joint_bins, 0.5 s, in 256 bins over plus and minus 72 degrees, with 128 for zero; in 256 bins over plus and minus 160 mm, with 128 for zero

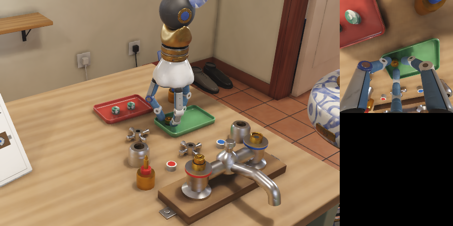R joints 36 42 23 98 -22 44 -142, 523 -157 24, 1 0 -100, -76 65 0, 26, tips 0 -21 147, 18 10 147, -18 10 146. Torso joints 492. Camera 970 633 556, -42 -76 -50, -88 47 4

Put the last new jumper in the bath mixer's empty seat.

128 129 127 128 127 127 129 46 128 128 128 128 128 128 128 128 128 128
